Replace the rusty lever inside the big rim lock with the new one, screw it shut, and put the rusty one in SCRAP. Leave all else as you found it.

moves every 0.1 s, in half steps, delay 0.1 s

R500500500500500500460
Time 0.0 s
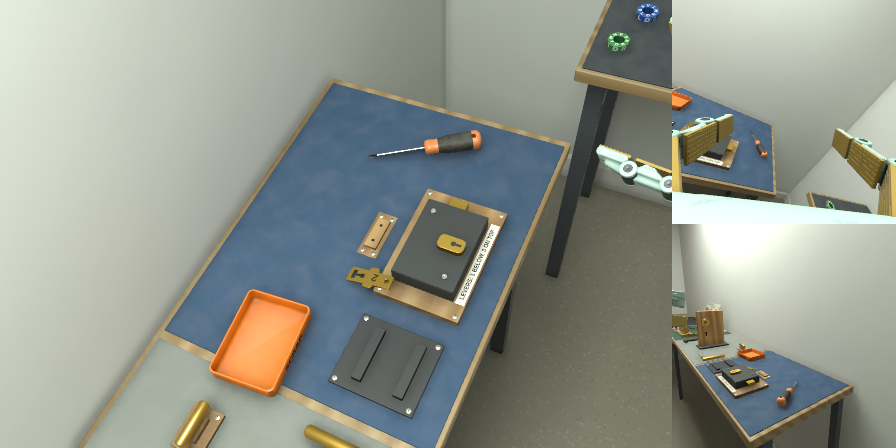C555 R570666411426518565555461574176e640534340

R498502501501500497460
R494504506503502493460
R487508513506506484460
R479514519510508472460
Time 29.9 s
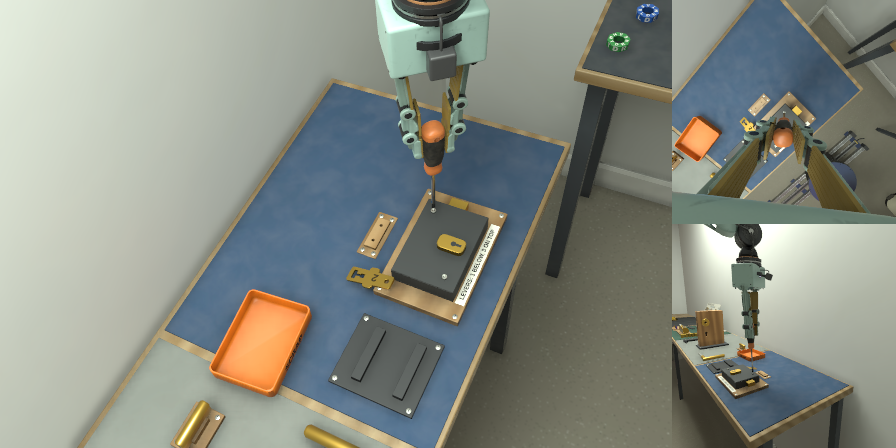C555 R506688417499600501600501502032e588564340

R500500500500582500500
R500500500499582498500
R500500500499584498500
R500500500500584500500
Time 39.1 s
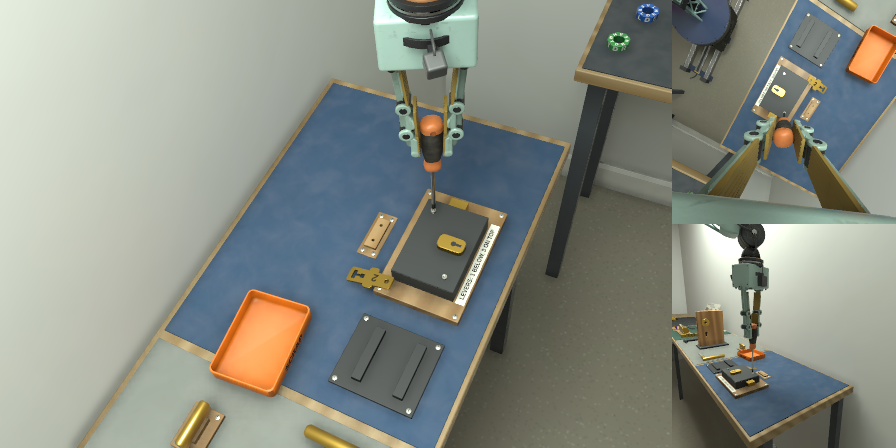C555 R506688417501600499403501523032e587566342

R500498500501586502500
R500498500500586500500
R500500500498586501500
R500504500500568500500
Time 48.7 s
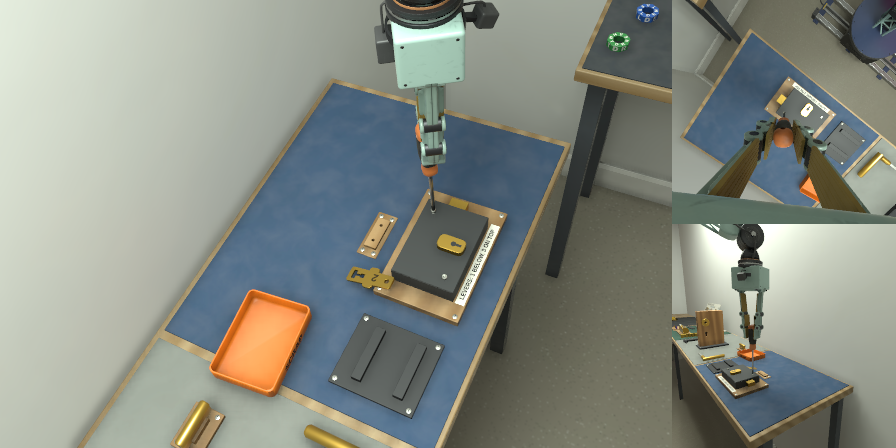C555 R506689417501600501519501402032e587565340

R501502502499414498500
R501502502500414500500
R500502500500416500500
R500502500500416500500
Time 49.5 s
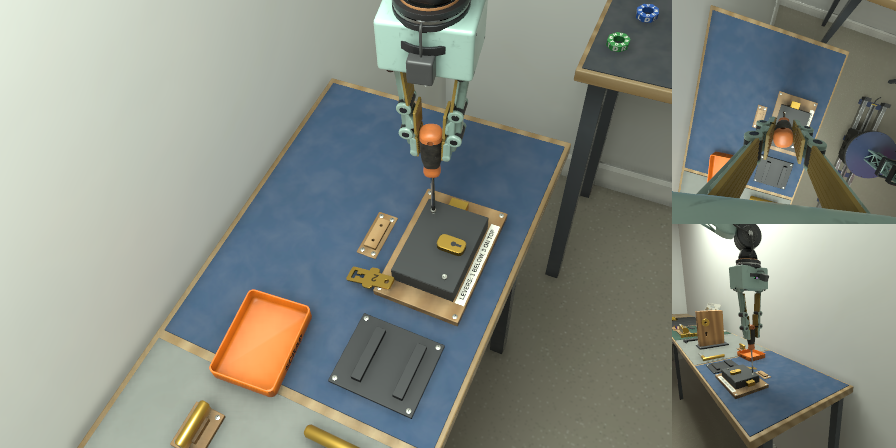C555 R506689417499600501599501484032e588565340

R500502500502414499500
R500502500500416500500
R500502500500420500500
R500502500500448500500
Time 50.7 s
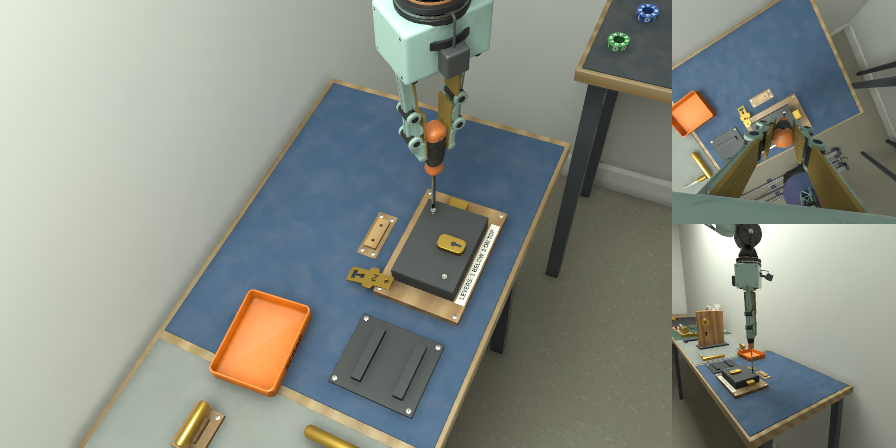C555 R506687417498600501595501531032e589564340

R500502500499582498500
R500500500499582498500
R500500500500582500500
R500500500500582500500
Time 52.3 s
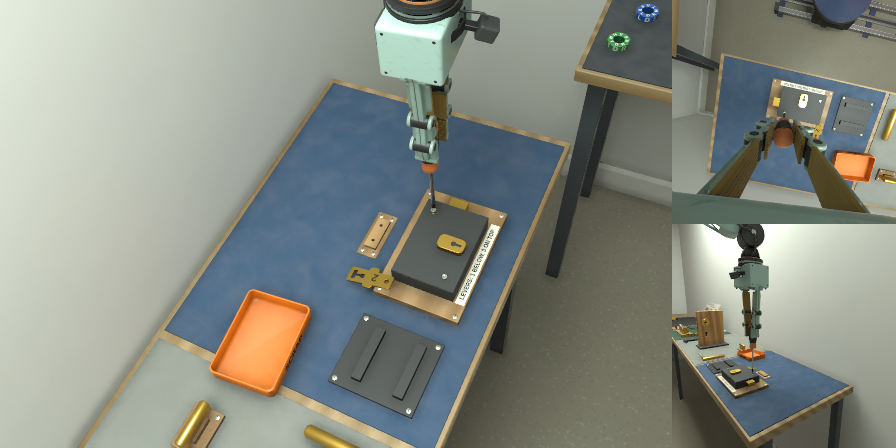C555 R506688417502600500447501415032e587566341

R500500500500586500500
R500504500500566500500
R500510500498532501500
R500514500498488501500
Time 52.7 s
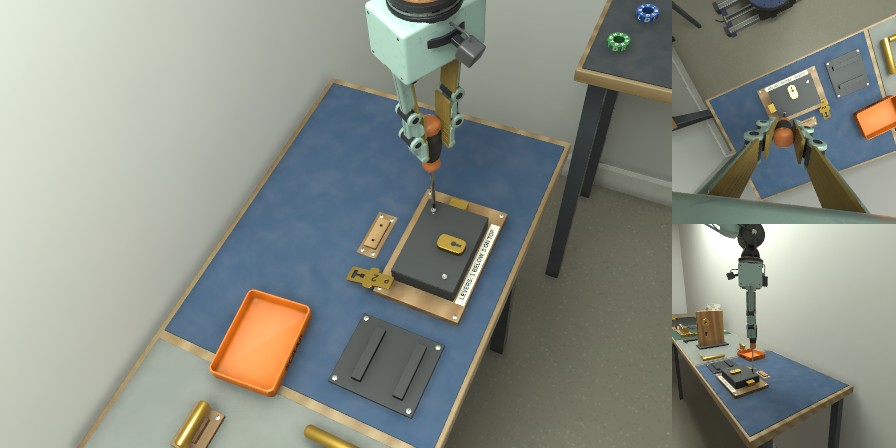C555 R506688417502600499412501453032e587567342

R500508500500448500500
R500502500500424500500
R500502500500414500500
R500502500500414500500
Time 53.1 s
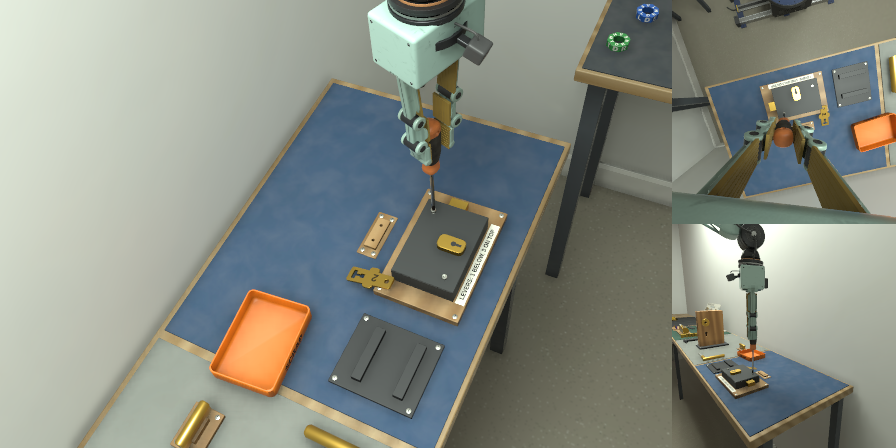C555 R506689417501600499436500423032e587567342

R499502498500414500500
R499502498502414499500
R500502500500414500500
R501502502500416500500
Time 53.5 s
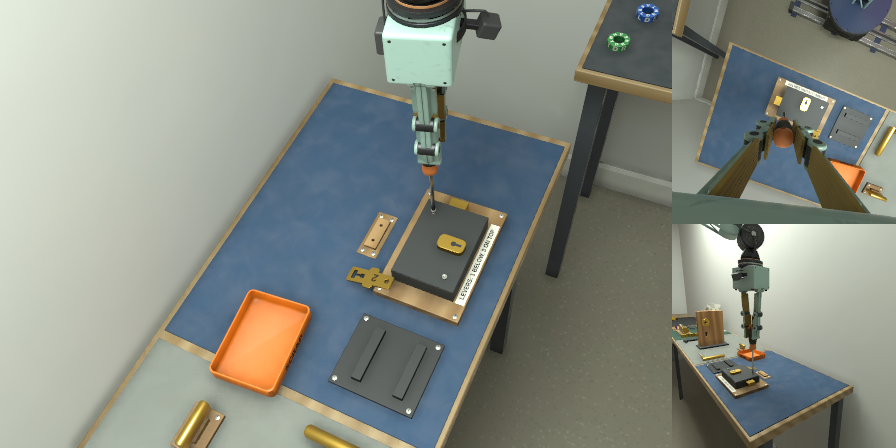C555 R506689417502600501493501400032e587566341

R501502502498416501500
R498502501500414500500
R500502500500414500500
R500502500502416499500
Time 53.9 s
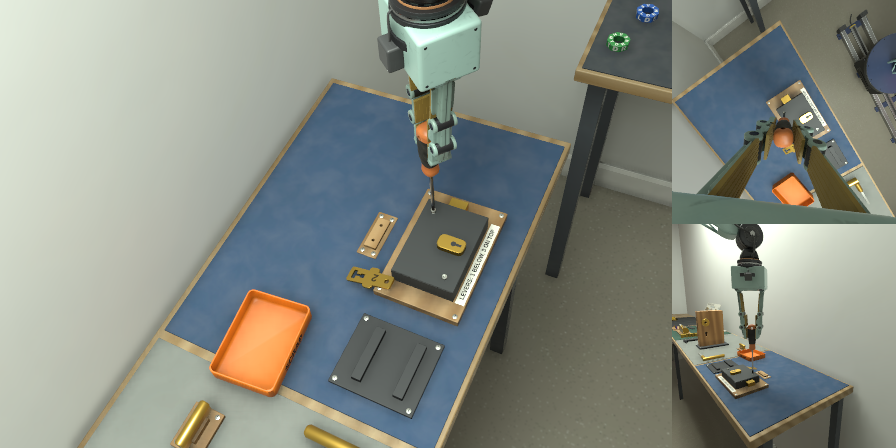C555 R506689417500600501551501414032e587565341

R500502500500416500500
R500502500500414500500
R498502501499414498500
R500502500500434500500
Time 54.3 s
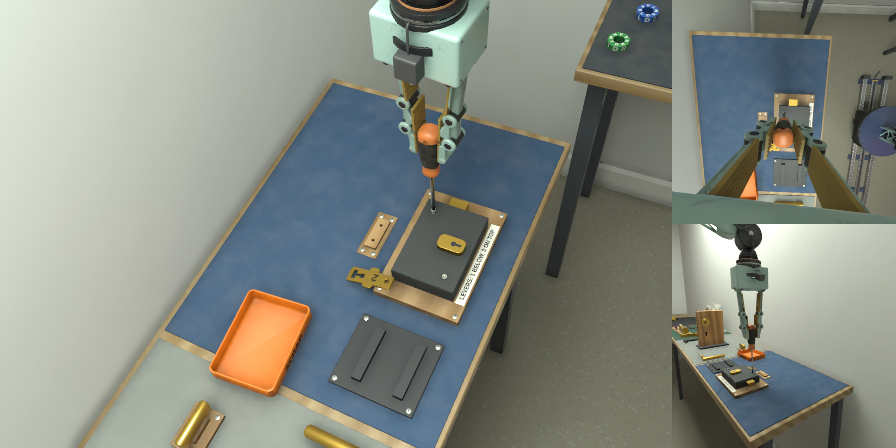C555 R506689417500600502591501460032e588565340

R500502500500466500500
hold
hold
R500494500
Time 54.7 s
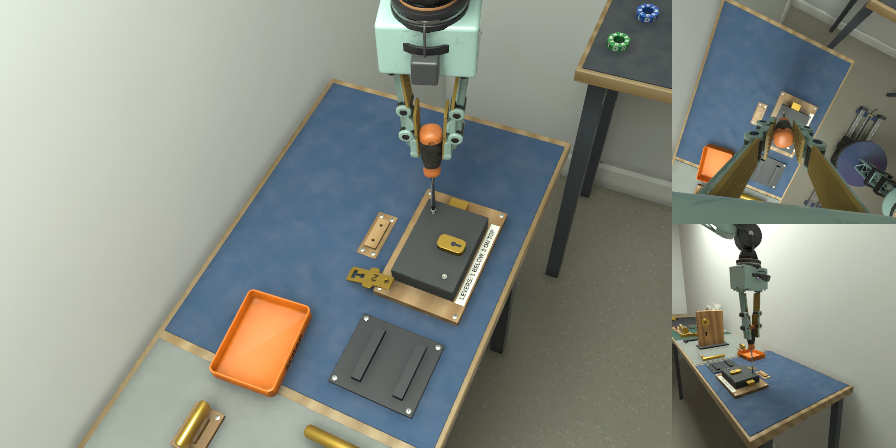C555 R506689417500600501598501481032e588565340

R501486494500502500500
R502478477500510500500
R504478455500520500500
R507484426502530499500
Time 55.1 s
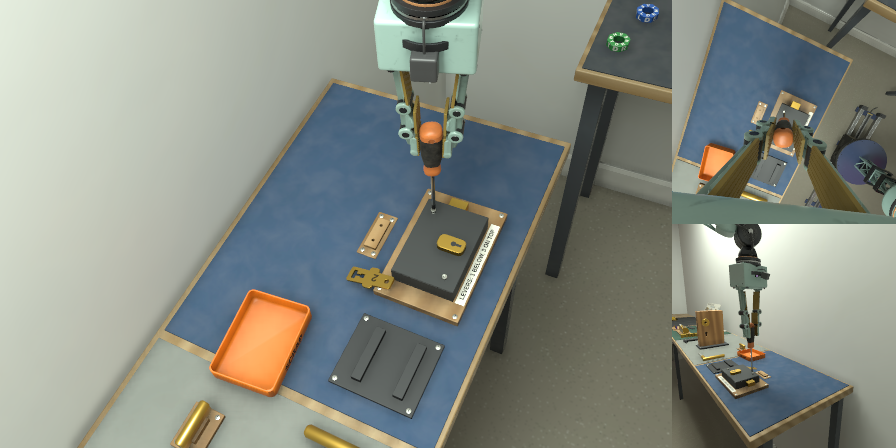C555 R506687414499600501597501477032e589561337

R508492406500536500500
R507498397499540498500
R507498402496538498500
R505498420496530498500
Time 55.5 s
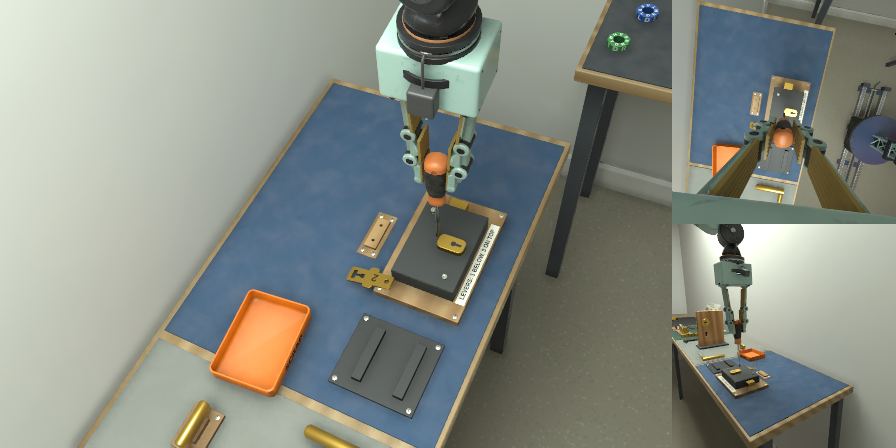C555 R507685395499600503588502452032e592550324

R505498446496526498500
R501500473496546498500
R500500493497568499500
R500500500498582501500
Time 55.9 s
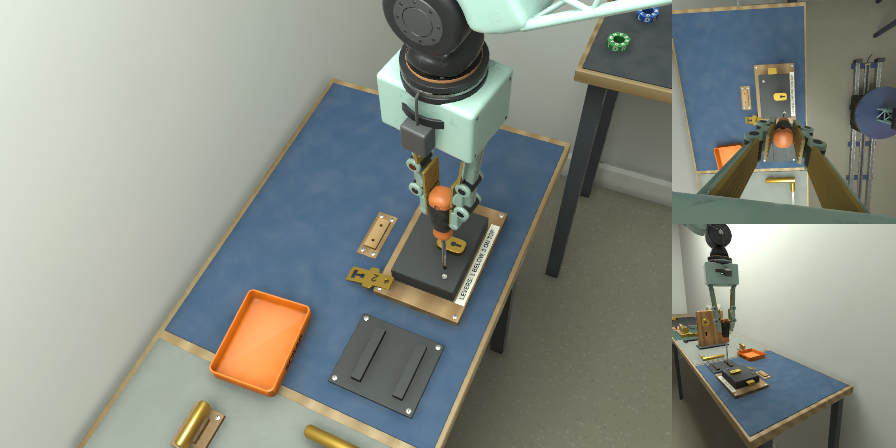C555 R508685385501600503570501429032e592548320

R501500502498586501500
R498498501500586500500
R498500501500586500500
R500500500500586500500
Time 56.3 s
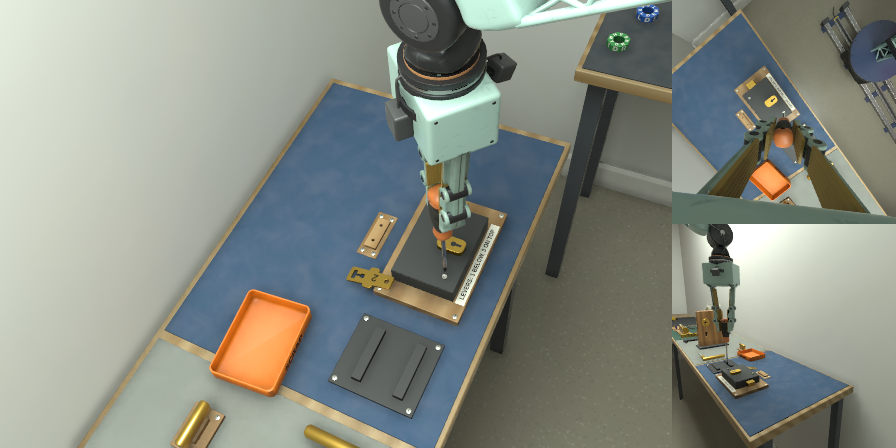C555 R508685386502600501517501401032e591548321

R502500499500586500500
R500500500500586500500
R500500500500586500500
R501500502500586500500
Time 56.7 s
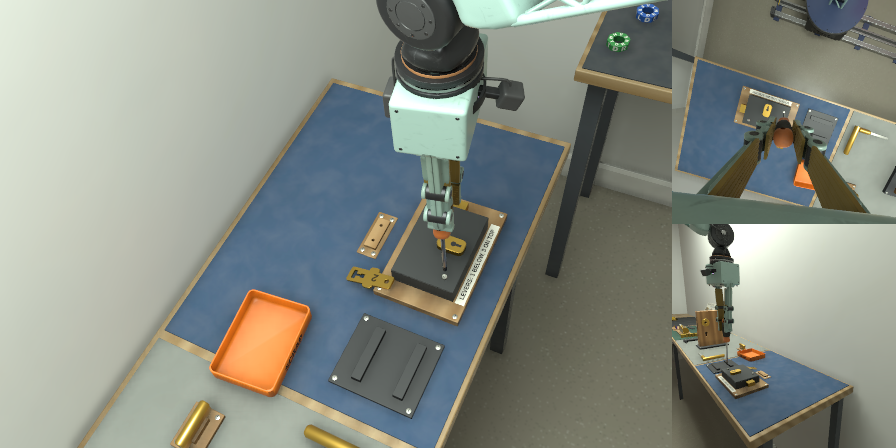C555 R508685385502600500456501410032e591549322

R500500500500586500500
R500500500498588501500
R500500500500588500500
R500498500500586500500
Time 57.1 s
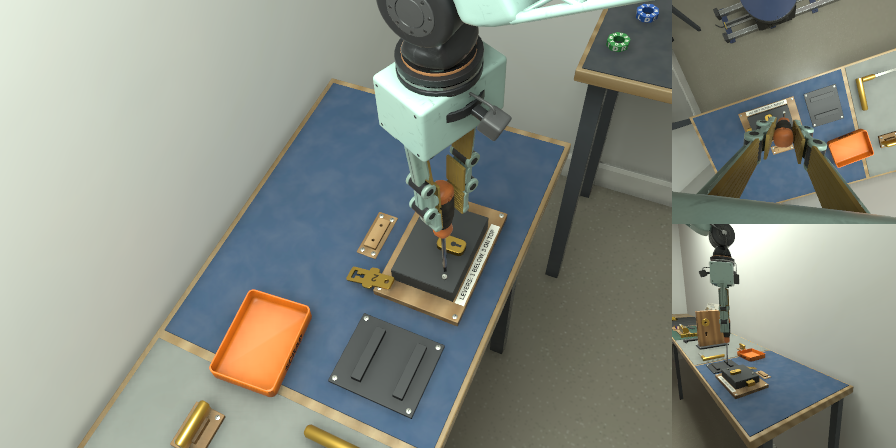C555 R508685386502600499412501453032e591549322

R499500498500586500500
R500500500500586500500
R500500500500586500500
R500498500500586500500
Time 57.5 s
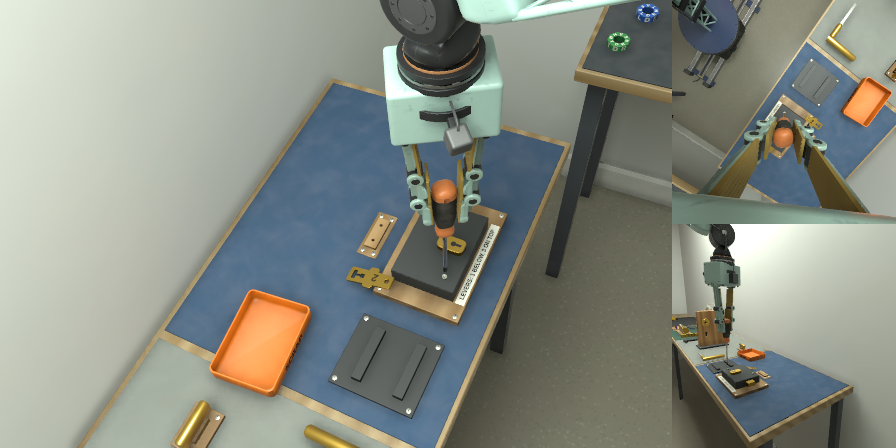C555 R508685386501600498401501514032e592549323

R500500500500582500500
R500508500500556500500
R500518500
R500516500500504500500
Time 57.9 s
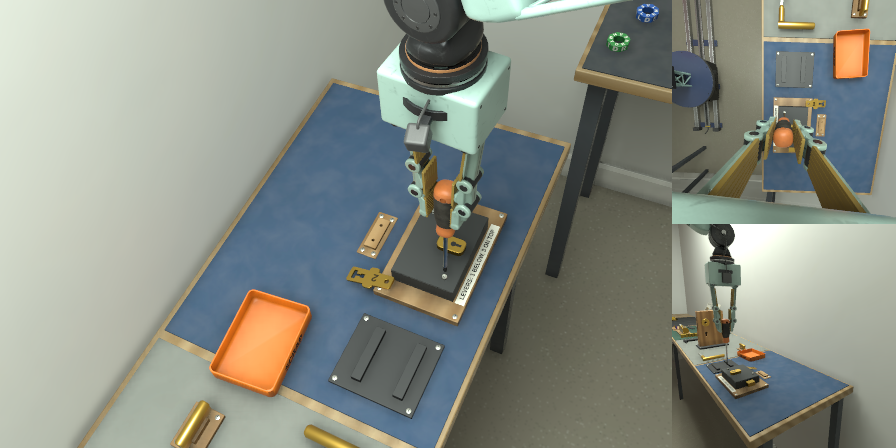C555 R508686386500600498419501558032e591549323

hold
hold
R500498500501500502500
hold
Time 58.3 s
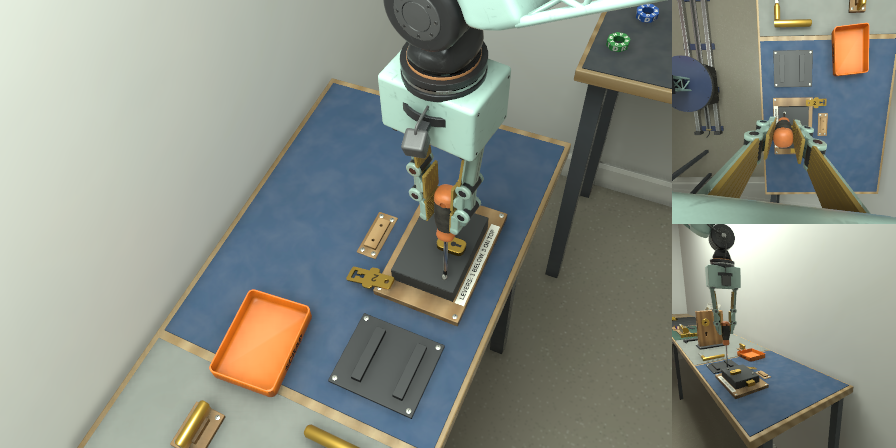C555 R508688386500600498419501559032e591549323

hold
hold
R500502500
R500506500
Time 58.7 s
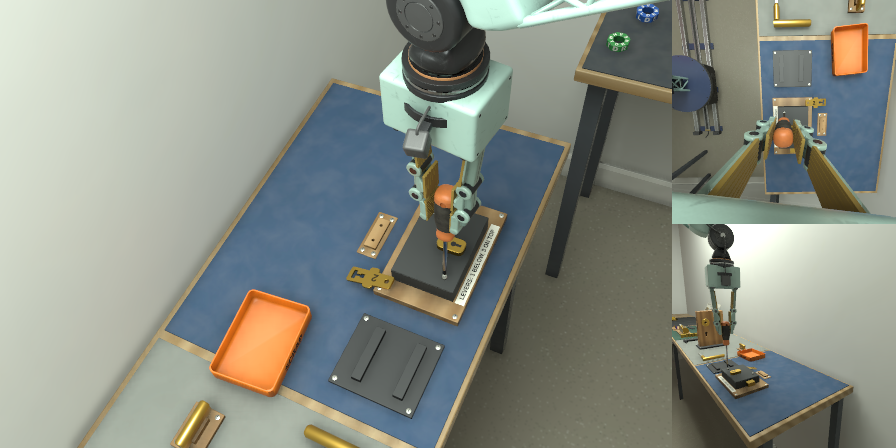C555 R508688386499600498419500559032e592549323

R500510500
R500510500500502500500
R500508500
R500506500
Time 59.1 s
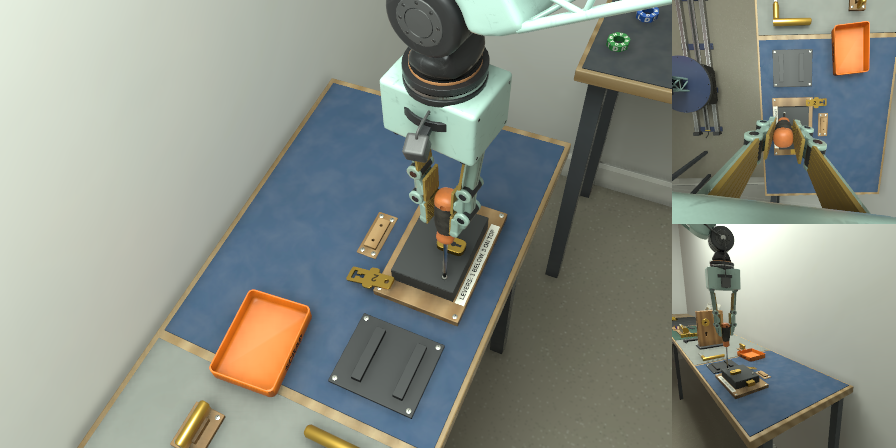C555 R508690386499600498420500559032e591550323

R501504497
hold
hold
R500502500
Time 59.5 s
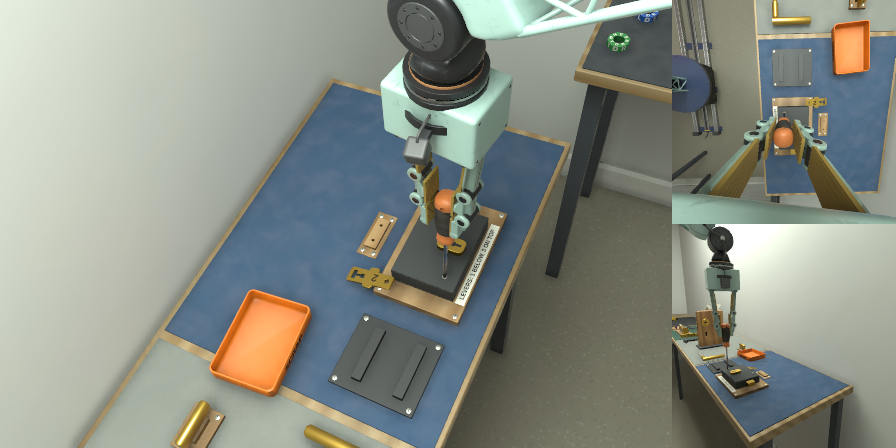C555 R508690385499600499420500559032e591549323

R500502500497494499500
R500502500499466498500
R500502500499436498500
R500502500500418500500
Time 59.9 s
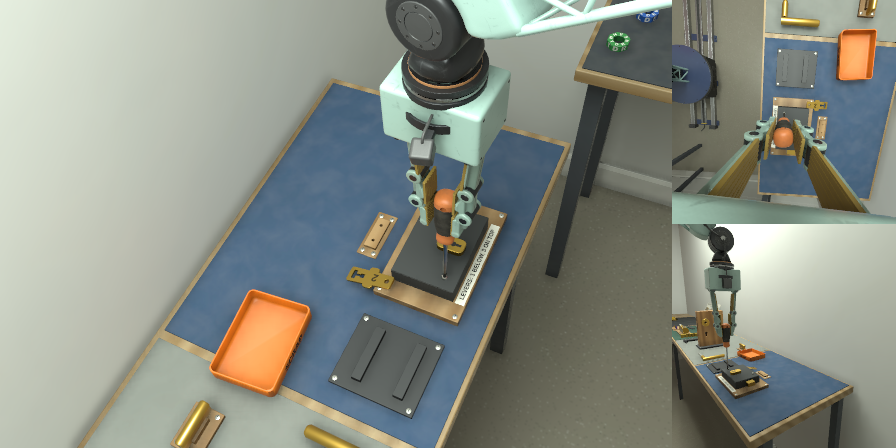C555 R508690385500600499408500540032e591550323

R502502499500414500500
R500502500500414500500
R500502500499416498500
R500502500499414498500
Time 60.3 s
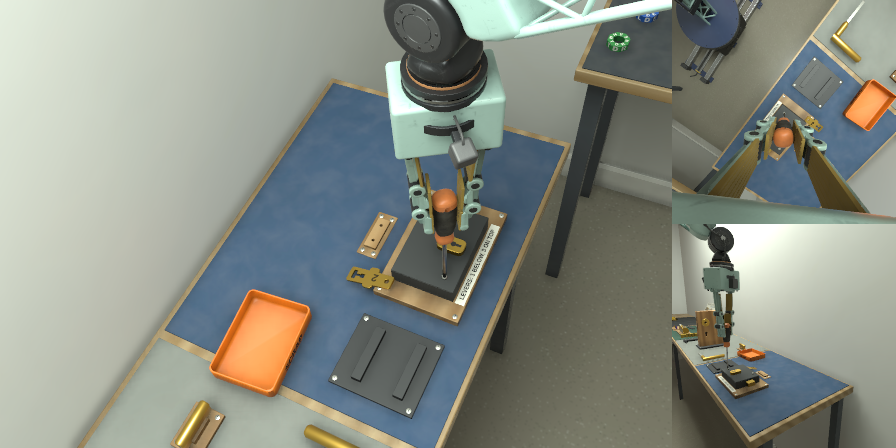C555 R508690385501600499402501479032e590550323

R500502500500412500500
R500502500500412500500
R500502500499414498500
R500502500500416500500
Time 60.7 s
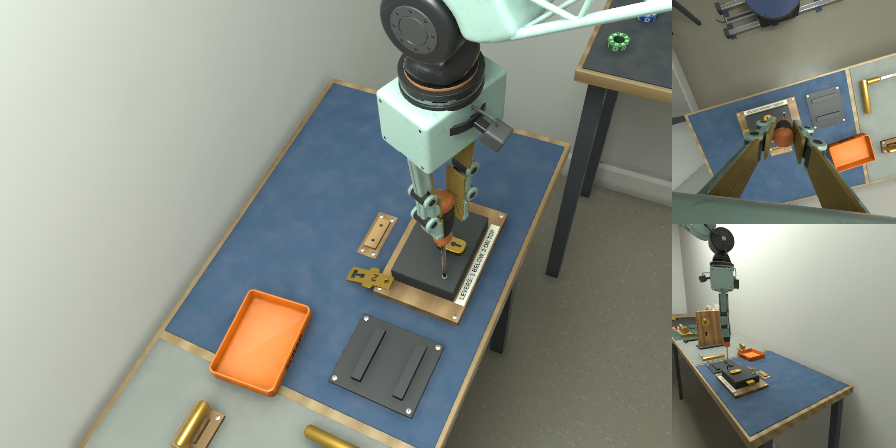C555 R508690385502600500433501426032e590550323

R500502500500416500500
R500502500500416500500
R498502501497416499500
R500502500498416501500
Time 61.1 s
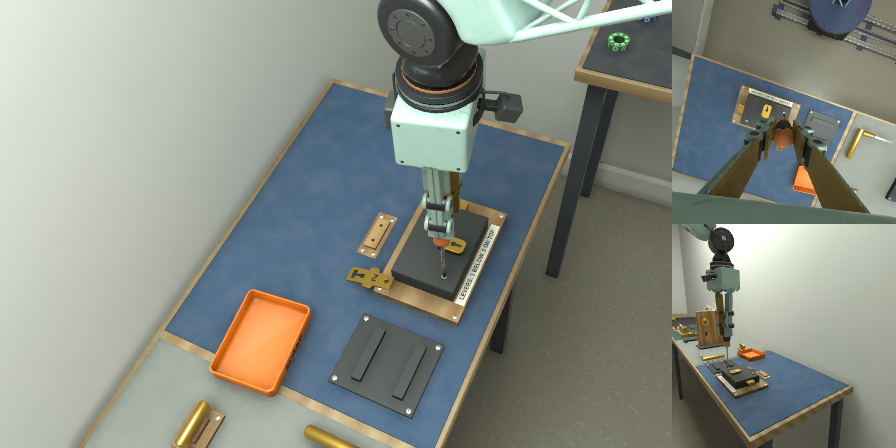C555 R508690385502600501487501401032e590550322

R500502500498416501500
R500502500500416500500
R500502500500416500500
R500502500497416499500
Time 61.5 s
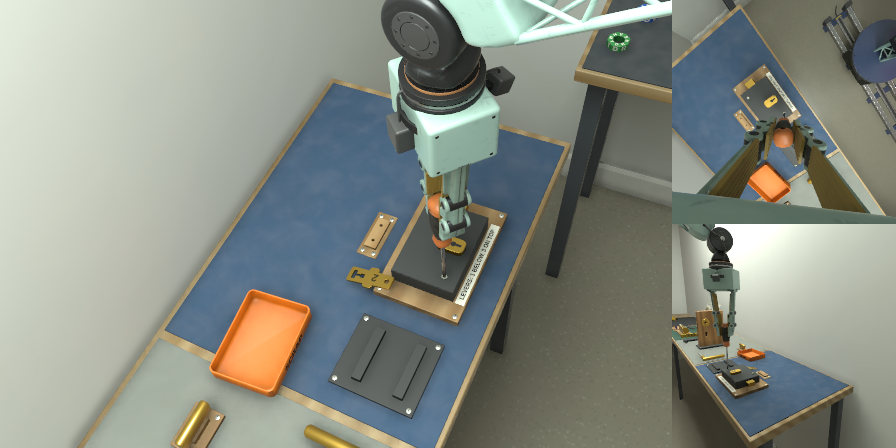C555 R508690386501600502546501411032e590549322

R500502500498416501500
R502502499498416501500
R502502499500416500500
R500502500499416498500
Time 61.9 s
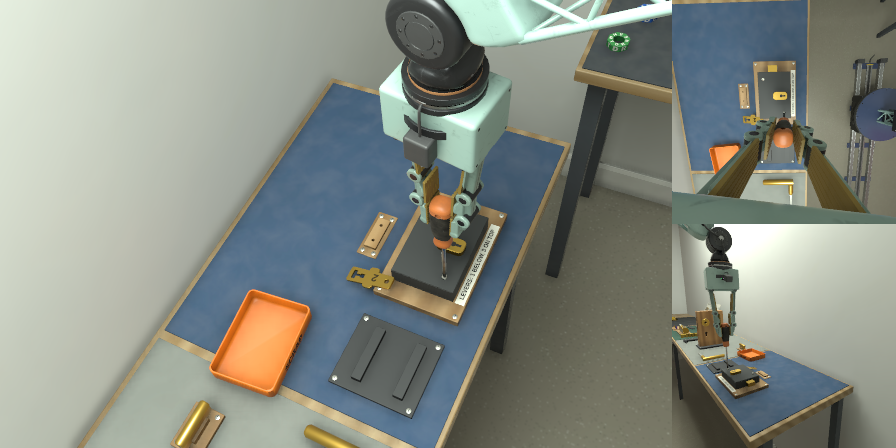C555 R508690385499600502589502454032e591548321

R498502501499416498500
R498502501499416498500
R500502500500416500500
R500502500500416500500
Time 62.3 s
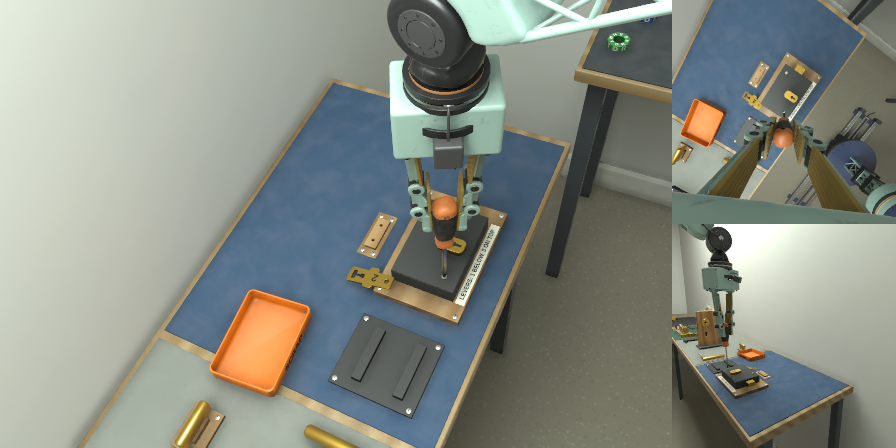C555 R508690385499600502599501513032e591548322

R500502500499416498500
R500502500499416498500
R500502500500440500500
R500502500500474500500
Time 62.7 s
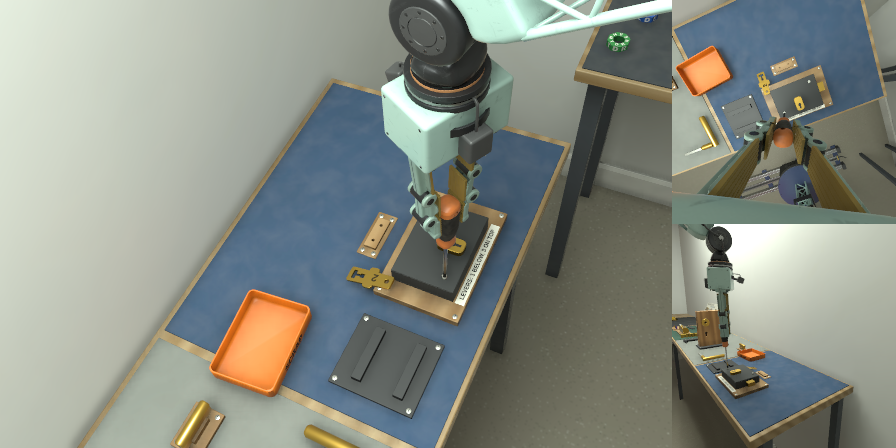C555 R508690385498600501578501563032e592548322

hold
hold
R500494500500516500500
R500488500500534500500
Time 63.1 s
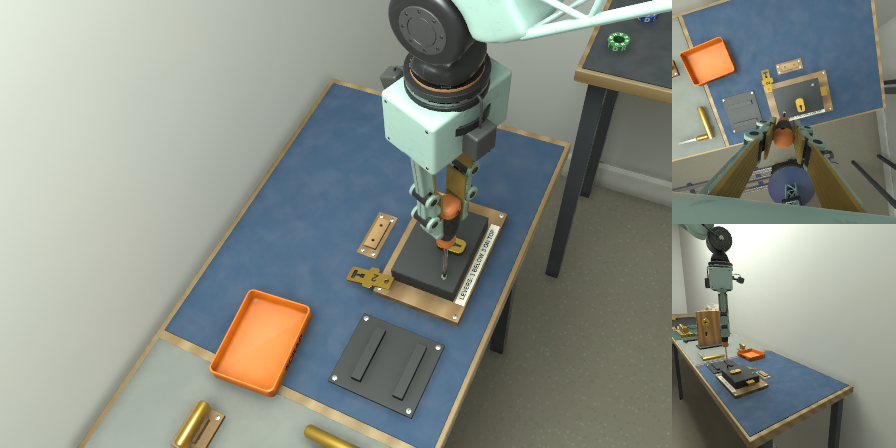C555 R508690386499600501579501562032e592548322

R500486500500556500500
R500492500500572500500
R500498500500580500500
R500500500500582500500
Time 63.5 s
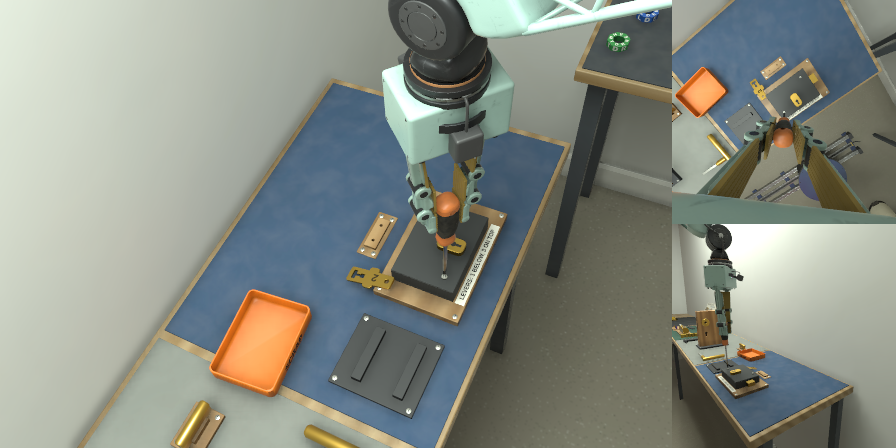C555 R508688386499600501598501519032e592548322

R500500500500582500500
R500500500500582500500
R500500500500582500500
R500500500500582500500
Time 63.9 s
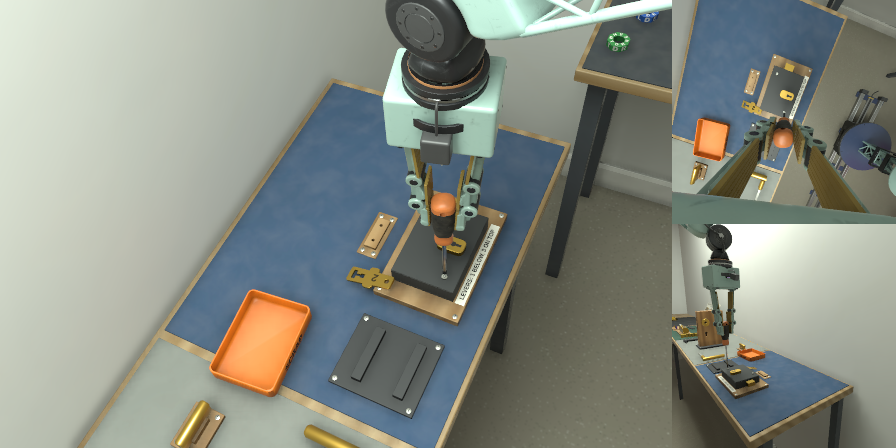C555 R508688386500600502592501461032e591548321

R500500500500582500500
R500500500500582500500
R500500500500584500500
R500500500500586500500
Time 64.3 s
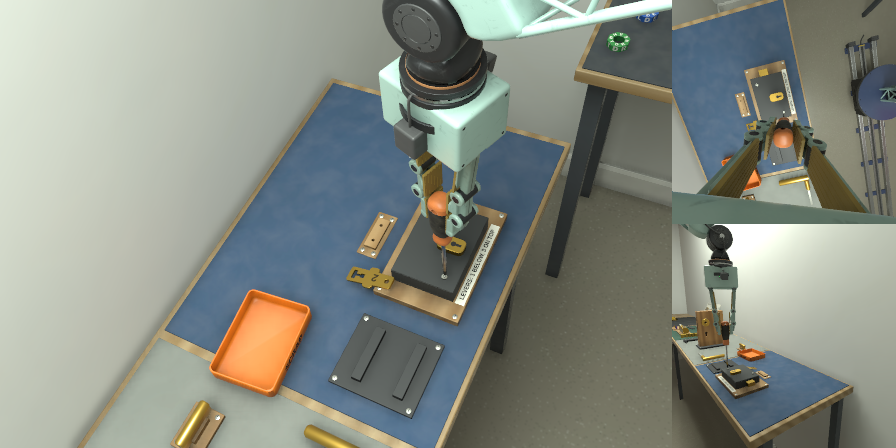C555 R508688386501600502554501416032e591549321

R500500500500586500500
R500500500498586501500
R500500500498588501500
R500500500500588500500
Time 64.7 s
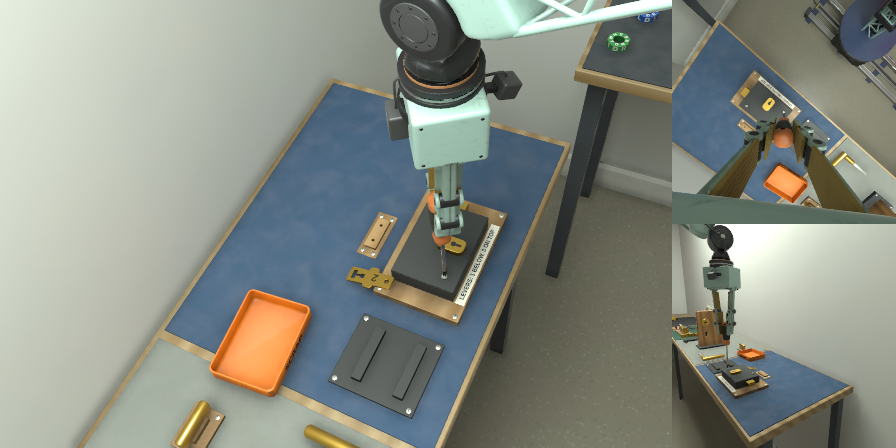C555 R508688386501600500494500400032e591549322

R500500500500586500500
R500500500500586500500
R500498500500586500500
R500500500500588500500
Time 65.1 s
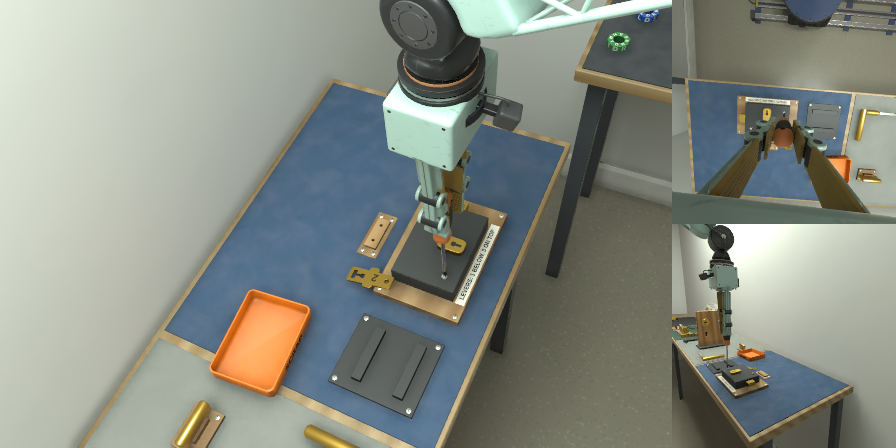C555 R508688386501600500437501423032e591549322

R500500500500588500500
R500500500500586500500
R500498500498586501500
R500498500498586501500
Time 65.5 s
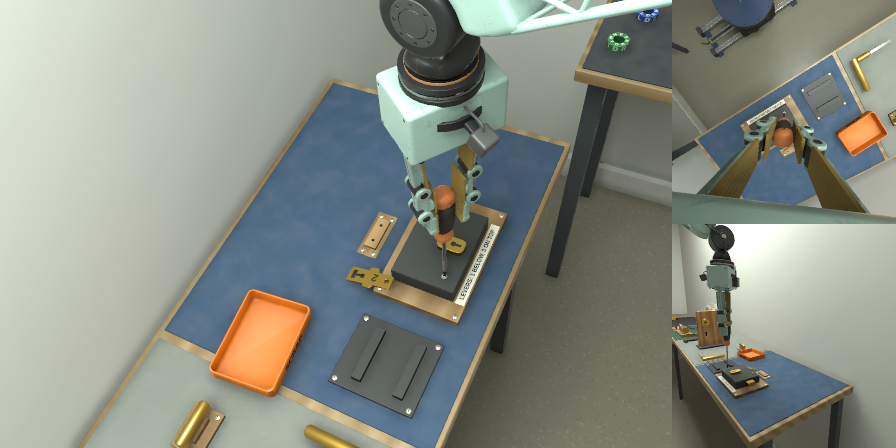C555 R508688385501600499403501475032e591550323

R500500500500586500500
R500500500500588500500
R500500500500588500500
R500498500500586500500
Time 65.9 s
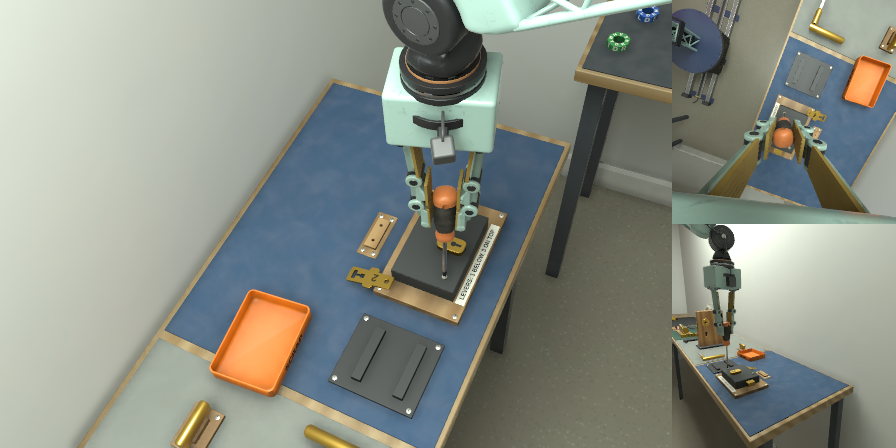C555 R508688386500600499407500537032e591549323

R500500500500586500500
R500500500500586500500
R500504500500568500500
R500510500
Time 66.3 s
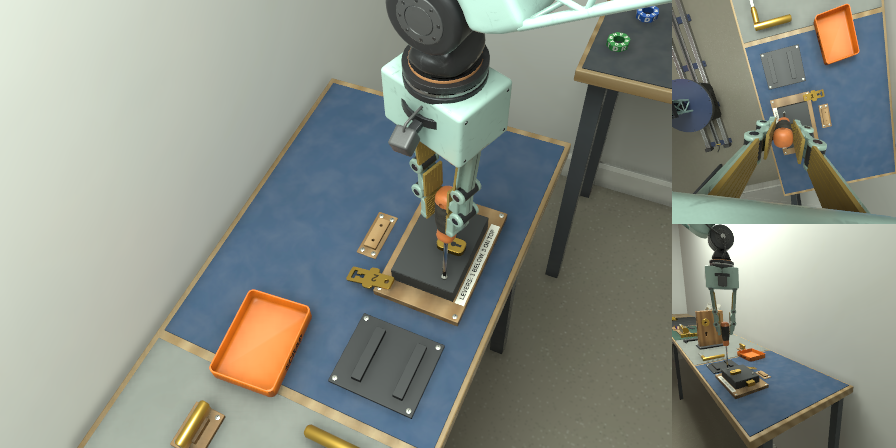C555 R508688386499600499443501582032e592549323

R500514500500488500500
R500508500500448500500
R501502497500424500500
R499502498500414500500
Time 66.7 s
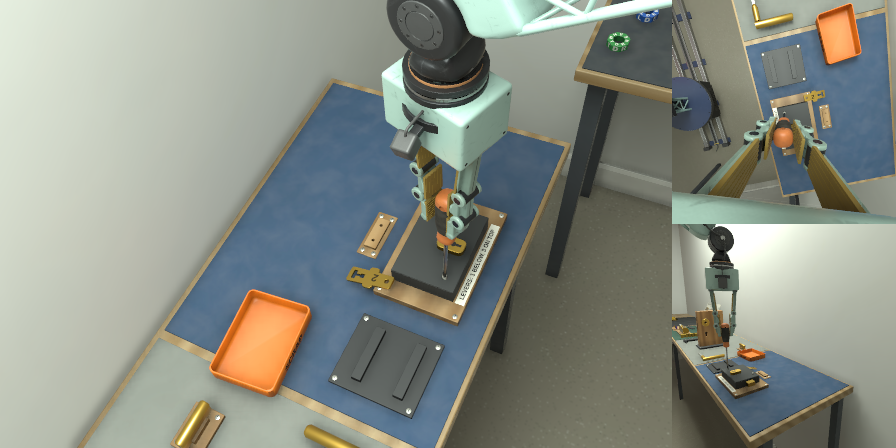C555 R508690386500600499422500563032e591550323

R500502500500414500500
R500502500500416500500
R500502500498416501500
R500502500500414500500
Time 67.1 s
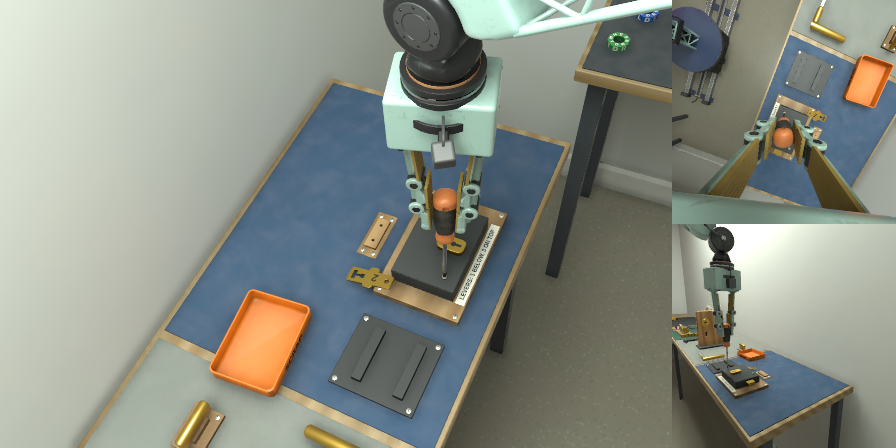C555 R508690386500600499400500506032e591550323

R500502500500414500500
R500502500500416500500
R500502500500416500500
R500502500499416498500
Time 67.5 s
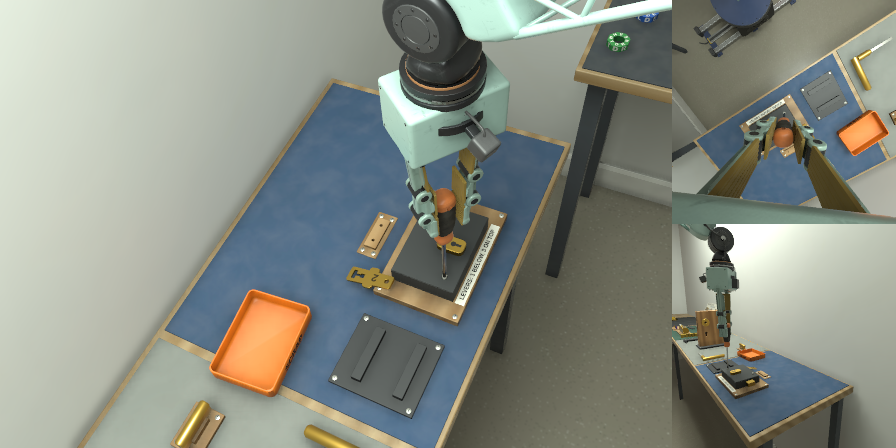C555 R508690386501600500415501447032e590550323

R500502500500416500500
R500502500500414500500
R500502500500414500500
R500502500499416498500
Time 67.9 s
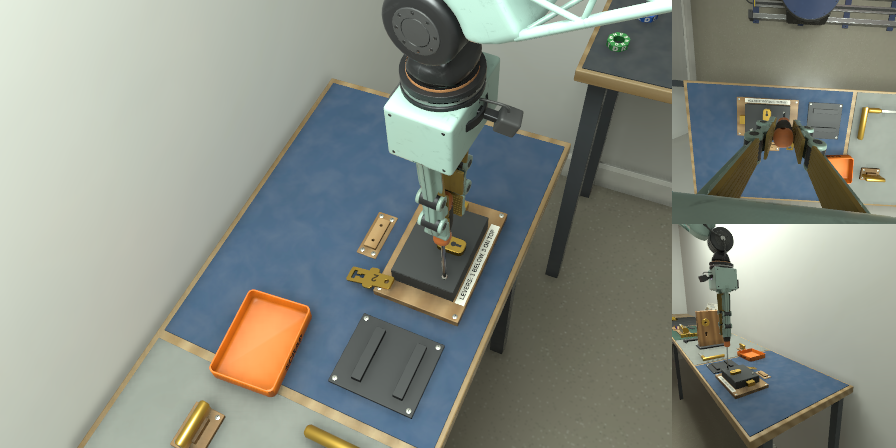C555 R508690386501600501461501408032e590550322

R500502500498416501500
R500502500498416501500
R500502500499414498500
R499502498499416498500
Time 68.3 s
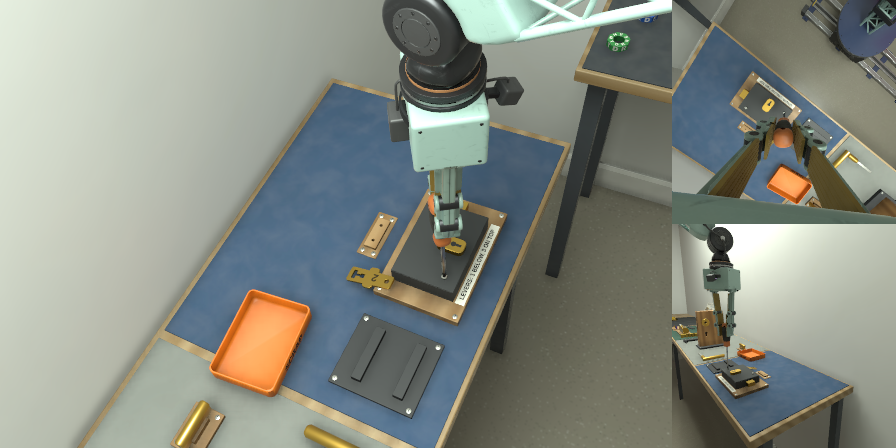C555 R508690386501600501521501402032e590549322

R502502499500416500500
R502502499498416501500
R500502500497414499500
R498502501499414498500
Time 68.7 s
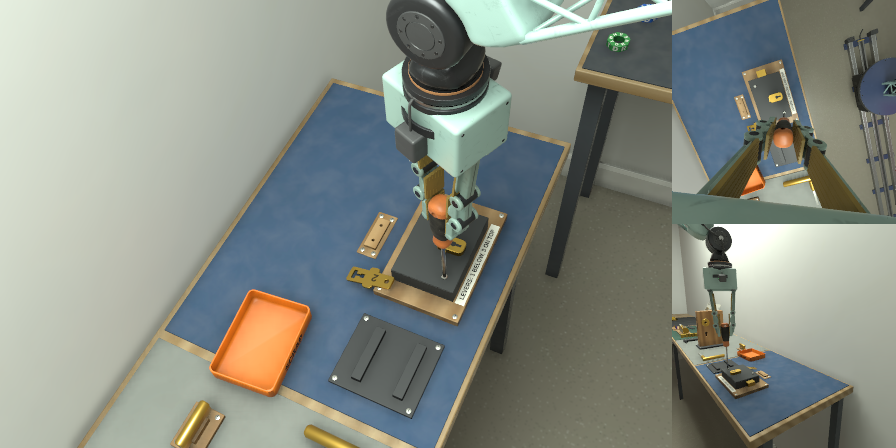C555 R508690386500600502573502432032e591549322

R500502500499414498500
R502502499500416500500
R502502499499416498500
R498502501499416498500
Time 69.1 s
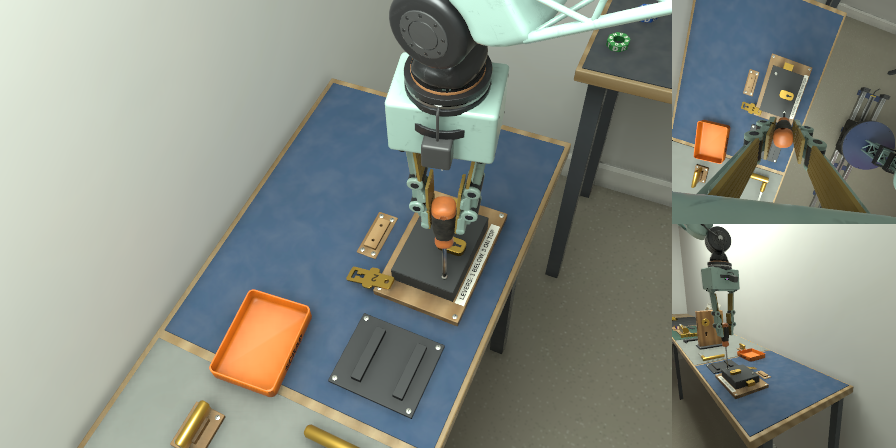C555 R508690385499600502599501487032e592548322

R500502500499416498500
R500502500499414498500
R500502500499414498500
R500502500499420498500
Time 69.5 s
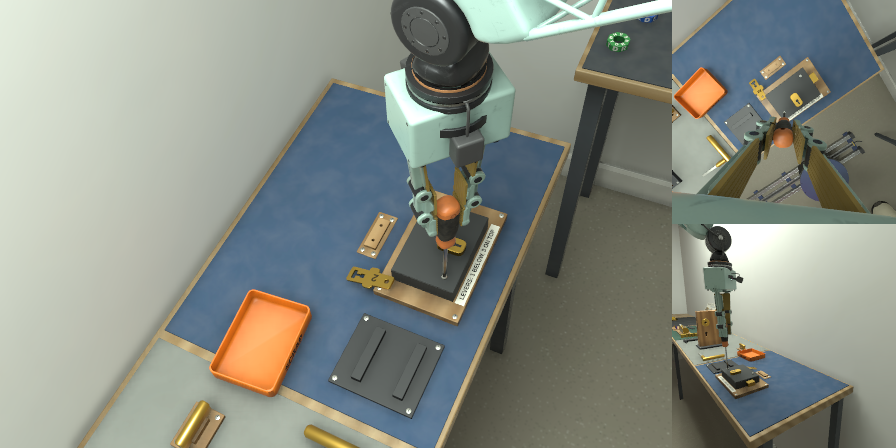C555 R508690386499600501588501547032e592549322

R500502500500450500500
hold
hold
hold
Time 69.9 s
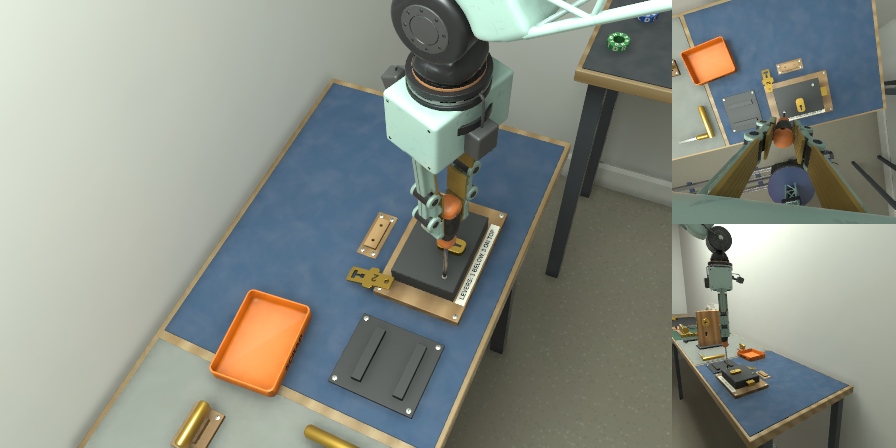C555 R508690386499600500576501565032e591549322

R500494500500516500500
R500488500500534500500
R500486500500556500500
R500494500500572500500
